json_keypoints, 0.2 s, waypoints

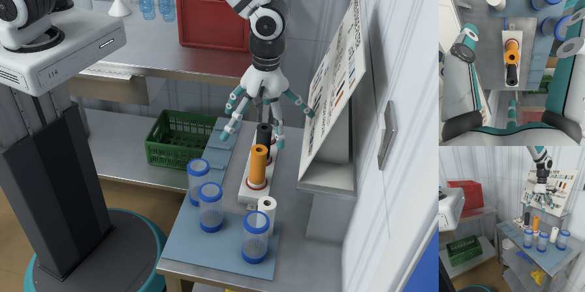R 624 144 242, 0 0 -100, -80 60 0, 158, tips 0 -91 146, 113 -37 129, 53 72 147, -52 73 147, -112 -36 130. Base. Camera 920 -559 807, -39 66 -65, 86 50 -1
{"arm": {"points": [623.9, 143.6, 362.0, 694.9, 90.1, 241.9, 552.9, 197.5, 242.0], "thumb": [0.0, -91.4, 146.4], "index": [112.7, -36.9, 129.3], "middle": [52.6, 72.5, 146.7], "ring": [-52.5, 72.6, 147.0], "little": [-111.6, -36.5, 130.2]}, "base": [0.0, 0.0, 0.000]}

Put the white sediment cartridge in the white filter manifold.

{"arm": {"points": [623.3, 141.9, 361.9, 693.2, 87.3, 241.8, 553.5, 196.9, 241.9], "thumb": [0.0, -83.2, 146.4], "index": [112.9, -37.0, 129.3], "middle": [50.6, 69.9, 146.7], "ring": [-50.5, 70.0, 147.0], "little": [-112.3, -36.9, 129.4]}}
